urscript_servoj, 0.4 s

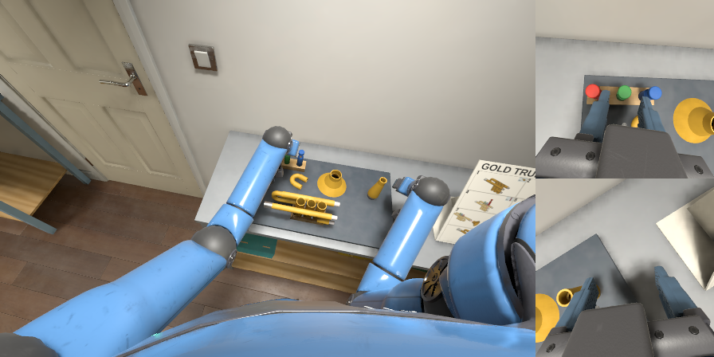R joints 44 -2 115 0 -78 0, 413 -532 130, 42 -40 -82, -69 -72 0, 80. L joints -36 35 66 -4 -66 7, 641 -172 143, 50 -28 -82, -49 -87 0, 41. Torso joints 719. Base. Camera 98 -11 831, 53 -9 -84, -16 -99 0
servoj([0.7607, -0.0336, 2.0145, 0.0019, -1.3673, 0.0038]) # right
rq_move(38) # right
servoj([-0.6250, 0.6022, 1.1496, -0.0712, -1.1464, 0.1199]) # left
rq_move(143) # left
set_torso([0.719])
set_base([0.000, 0.000, 0.0000])

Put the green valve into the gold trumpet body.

servoj([0.7608, -0.0342, 2.0137, 0.0020, -1.3661, 0.0037]) # right
servoj([-0.6234, 0.6244, 1.0743, -0.0720, -1.0938, 0.1223]) # left
set_base([0.000, 0.000, -0.0001])
